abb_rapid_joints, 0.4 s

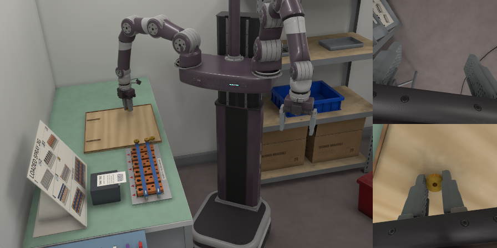R joints 98 69 13 83 -1 15 -84, 4 -598 44, 0 1 -100, 23 97 1, 23. L joints 32 18 27 100 0 35 -32, 374 383 293, 0 0 -100, 0 100 0, 94. Torso joints 854. Base. Camera 1686 585 1031, -79 -39 -48, -42 91 -5
T_ROB_R: MoveAbsJ [97.7,69.3,12.9,82.9,-0.6,15.3,-83.7], vmax, fine, tool0;
T_ROB_R: g_MoveTo 23.0;
T_ROB_L: MoveAbsJ [31.8,17.7,27.0,99.9,-0.1,35.4,-31.7], vmax, fine, tool0;
T_ROB_L: g_MoveTo 94.0;
Set_torso [854.4];
Set_base [0.0,0.0,0.0];

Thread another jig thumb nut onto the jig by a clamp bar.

T_ROB_R: MoveAbsJ [94.9,57.9,15.0,93.3,0.1,14.2,-89.4], vmax, fine, tool0;
T_ROB_R: g_MoveTo 13.2;
T_ROB_L: MoveAbsJ [31.8,17.8,27.0,99.8,0.0,35.4,-31.8], vmax, fine, tool0;
Set_base [-0.1,0.0,0.0];
